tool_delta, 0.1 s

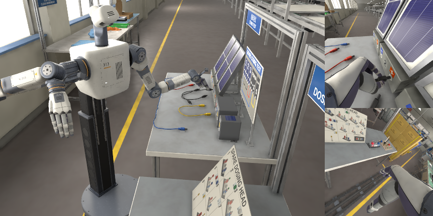R -370 538 899, 0 100 0, 40 0 -92, 96, tips 15 -12 123, 21 106 124, 4 106 125, -13 107 122, -28 104 102. L 364 810 1940, 61 79 -3, -5 1 -100, 4, tips 15 -32 124, 16 -57 126, 7 -45 63, -10 -43 56, -22 -42 51. Base. Camera 863, 0 45 89, 100 0 0

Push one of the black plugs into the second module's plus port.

R500500500 L503501500500500500496t506469487i506530485r499499500l500500500 B500500500
